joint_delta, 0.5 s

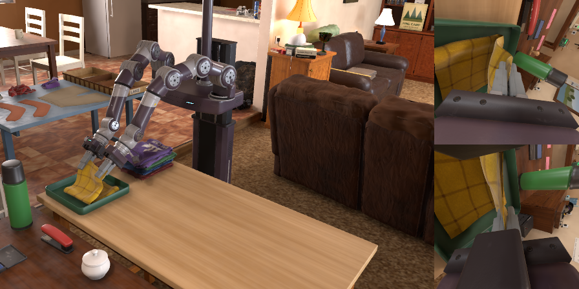R joints -13 61 41 43 20 -18 -101, 694 -63 895, 78 8 -62, 62 -1 79, 7. L joints -13 67 23 58 15 -21 -97, 702 57 903, 78 -9 -62, 62 -1 79, 7. Torso joints 803. Base. Camera 1645 1269 1711, -75 -52 -40, -58 81 5

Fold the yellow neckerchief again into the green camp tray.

R494491500535530523479498 L496494506524521525491499 B500500500
